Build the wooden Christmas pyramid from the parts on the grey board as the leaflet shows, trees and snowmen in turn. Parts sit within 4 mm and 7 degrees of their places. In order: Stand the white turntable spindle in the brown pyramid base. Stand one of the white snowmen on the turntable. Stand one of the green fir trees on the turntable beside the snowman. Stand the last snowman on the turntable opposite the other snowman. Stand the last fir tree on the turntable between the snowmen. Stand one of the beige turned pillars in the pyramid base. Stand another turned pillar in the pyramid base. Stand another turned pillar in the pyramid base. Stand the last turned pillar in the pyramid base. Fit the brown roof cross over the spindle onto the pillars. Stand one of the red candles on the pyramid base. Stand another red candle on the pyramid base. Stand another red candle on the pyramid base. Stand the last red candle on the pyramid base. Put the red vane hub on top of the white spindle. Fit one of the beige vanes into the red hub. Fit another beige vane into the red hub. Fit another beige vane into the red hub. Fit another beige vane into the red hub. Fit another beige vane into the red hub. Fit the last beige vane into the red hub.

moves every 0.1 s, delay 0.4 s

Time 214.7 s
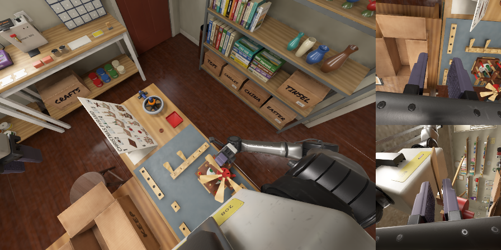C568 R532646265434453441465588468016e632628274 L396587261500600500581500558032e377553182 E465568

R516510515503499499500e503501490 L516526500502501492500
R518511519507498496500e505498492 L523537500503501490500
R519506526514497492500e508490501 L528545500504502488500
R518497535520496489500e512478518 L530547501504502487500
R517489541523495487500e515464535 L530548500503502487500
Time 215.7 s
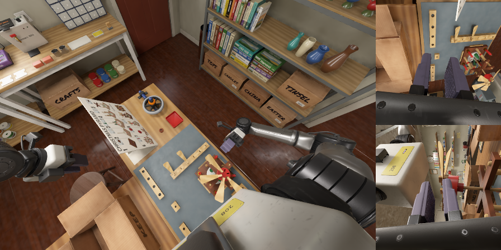C568 R544647284434485427482598496016e637620278 L413613261525597506580475554024e376565180 E465568

R518483549524495486500 L530548500504502486500e504528504
R518484549525494486500 L529547499504502486500e505529504
R518484549525494486500 L529547499504502485500
R518484547524494487500 L529548499504502485500
R515485541521495489500e495477511 L529548499504502485500
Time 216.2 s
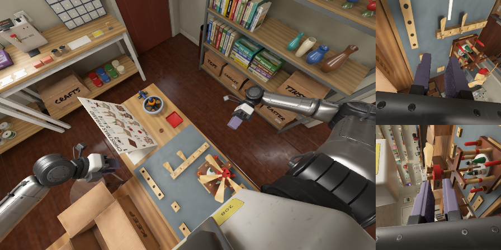C568 R551639306442528424502594533016e640596297 L427636261546588511575455549024e377580181 E465568

R511489532515497491500e497489506 L528547499504503485500
R506494519509498495500e498498503 L528547499504503485500
R503497508504499498500e499502501 L529547499504503485500
Re500500500 L528546500504502485500
L527544500504502485500
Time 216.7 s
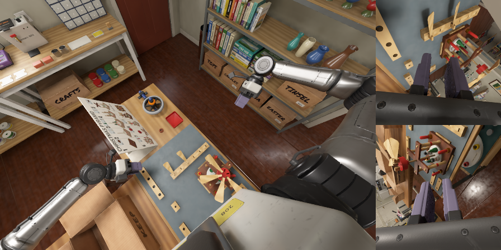C568 R561630332462572442517567572016e638577306 L443663261569570515560432542024e381597184 E465568

L523538501503502487500
L518528501503502490500
L511517502502501494500
hold
L500502500
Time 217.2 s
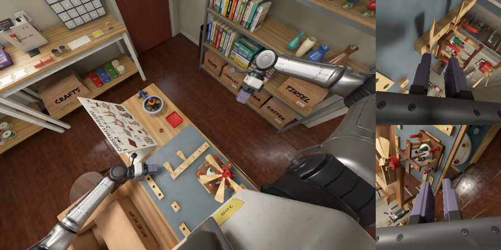C568 R562628335465576445518563576016e638576307 L456684261585550515543417535024e393620187 E465568

L499500500500500500500
hold
hold
L506502501499501499500
L512505502499501498500
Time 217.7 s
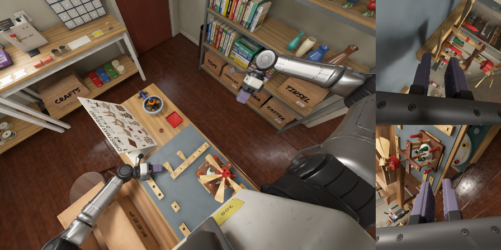C568 R562628335465576445518563576016e638576307 L461692261590541515535412532024e400629189 E465568

L517508503
R500500500 L517508503499500499500
L515507503e507505509
L513506502
L508504501
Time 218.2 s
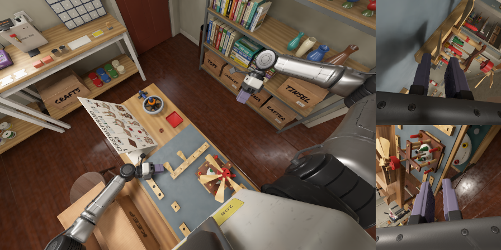C568 R562628335465576445518563576016e638576307 L465694262591539514533411532024e401630190 E465568

hold
hold
hold
hold
L499500500500500500476
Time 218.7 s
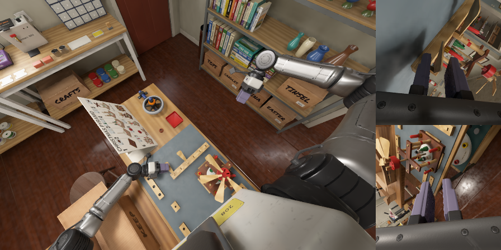C568 R562629335465576445518563576016e638577307 L471697263591539513533411533024e405633193 E465568

hold
hold
hold
hold
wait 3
L501498500
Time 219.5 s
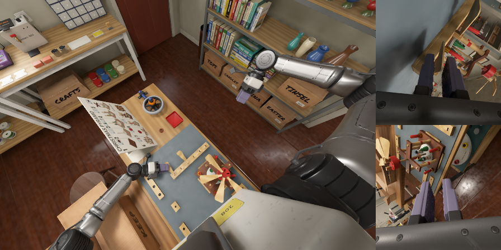C568 R562629335465576445518563576016e638577307 L471697263591539513533411533011e405633193 E465568

L501489500
L501479500
L501471500
L502465500499501499500
L506458500499503499500e483480503
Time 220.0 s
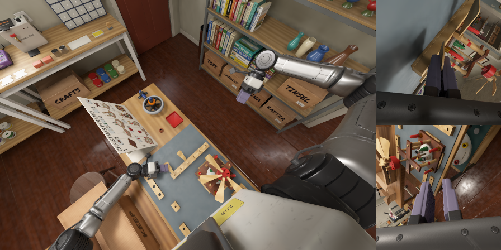C568 R562629335465576445518563576016e638577307 L471696263591539513533412533001e405633193 E465568

L512451500499505499500e483477509
L519448501499507498500e487479514
L524448502498508498500e491482519
L529449503498510498500e496485525
L532451504498511497500e500487531
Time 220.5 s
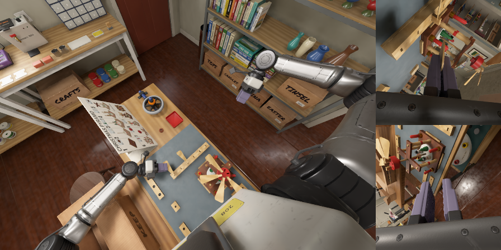C568 R562629335465576445518563576016e638576307 L472679263592539511533412533001e398626192 E465568

L537454505498512497500e505489537
L540458505498513497500e511492542
L543461507498514497500e518494546
L545465508499515496500e525497549
L548470508499517496500e532499552
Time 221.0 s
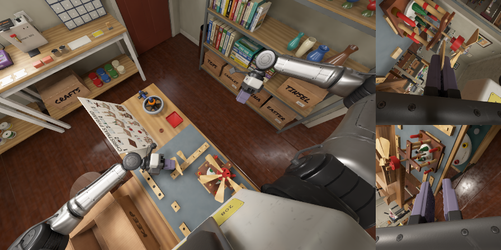C568 R562629335465576445518563576016e638577307 L486653265593535495535411530001e394617203 E465568

L551476508500518496500e540501552
L552483507502519497500e546500550
L551489506503519498500e550500546
L549495504504519499500e552499542
L546500502506519499500e552498536
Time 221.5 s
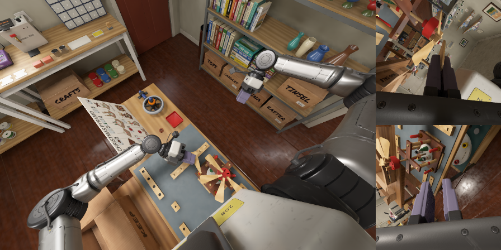C568 R562629335465576445518563576016e638576307 L509635268590530468538410522001e404614227 E465568

L539505500507517500500e548496529
L531508500507515501500
L522510500506513502500
L516510501505511502500
L509509501505509502500
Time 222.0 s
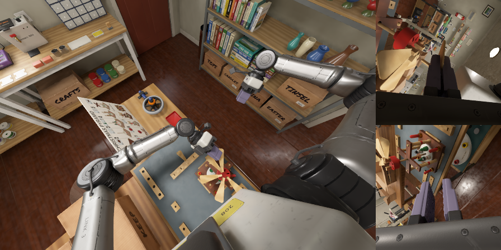C568 R562629335465576445518563576016e638577307 L534631271575531442539408502001e429614250 E465568

L505509501504507502500
L502506500502504501500
L501502500
hold
hold
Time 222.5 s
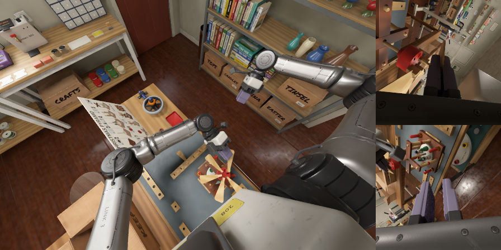C568 R562629335465576445518563576016e638577307 L544636271561539431541410485001e446612259 E465568

L499501500500501500500
L499502500500502501500
L499502500499502501500
L499501500499502501500
L499502500499502501500
L499502500499502501500
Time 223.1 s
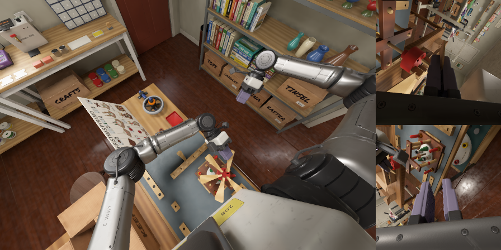C568 R562629335465576445518563576016e638577307 L544637271558540429541410483001e448611260 E465568

L500503500
L500504500
L500504500
L500504500
hold
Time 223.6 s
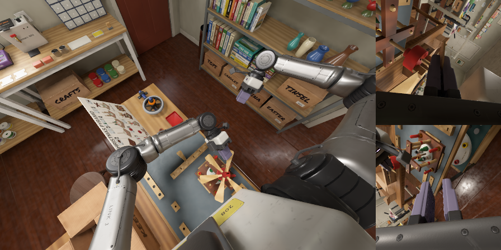C568 R562629335465576445518563576016e638577307 L543638271555540427542411483001e450611260 E465568

hold
hold
L501503501499501502500
L502506501498501503500
L503509501498500503500
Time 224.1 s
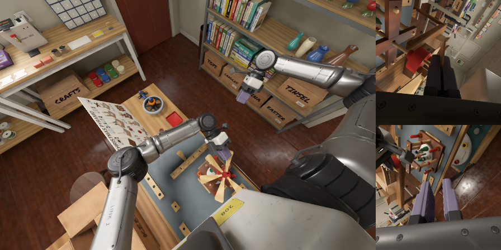C568 R562629335465576445518563576016e638577307 L543640271555540427542411483001e451612260 E465568

L501510500499499502500
L498507500500495501500
L494503501500491501500e482501495
L490500502500484500500e470502491
L487500502500480500500
L485500500500476500500
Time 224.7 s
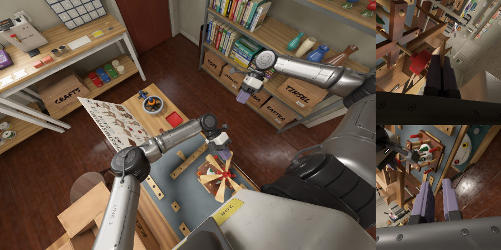C568 R562629335465576445518563576016e638577307 L544643271553540425545412485001e453613260 E465568

L485500499500475500500
L485500497500475500500
L485500496500475500500e461500477
L485500495500476500500e464497479
L487500495500478500500e469495481
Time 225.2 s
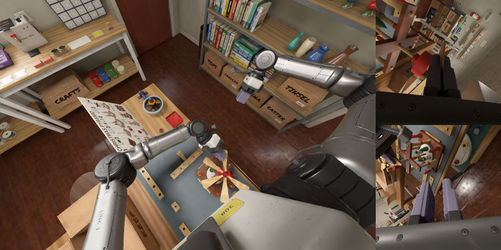C568 R562629335464576445518563576016e638577307 L540644272569540440548412496001e438615254 E465568

L490500495500483499500e477494486
L494500497500488499500
L498500500500497500500
L502500501500503500500
L503500502500504500500
